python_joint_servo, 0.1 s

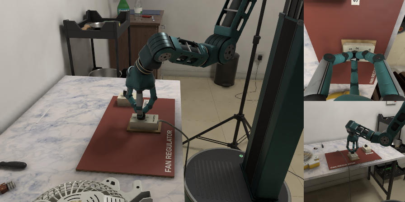R joints -42 20 88 -37 -91 -117, 446 238 770, 0 0 -100, -88 47 0, 13, tips 0 -14 151, 11 7 149, -15 9 151. Torso joints 629. Camera 349 942 1186, 8 -88 -47, -100 -9 1
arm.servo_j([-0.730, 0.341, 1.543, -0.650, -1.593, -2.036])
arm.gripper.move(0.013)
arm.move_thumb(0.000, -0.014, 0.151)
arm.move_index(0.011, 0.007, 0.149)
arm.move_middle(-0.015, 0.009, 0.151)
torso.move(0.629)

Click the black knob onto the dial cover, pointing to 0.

arm.servo_j([-0.730, 0.340, 1.541, -0.650, -1.593, -2.037])
arm.gripper.move(0.028)
arm.move_thumb(0.000, -0.025, 0.153)
arm.move_index(0.021, 0.013, 0.152)
arm.move_middle(-0.021, 0.013, 0.152)
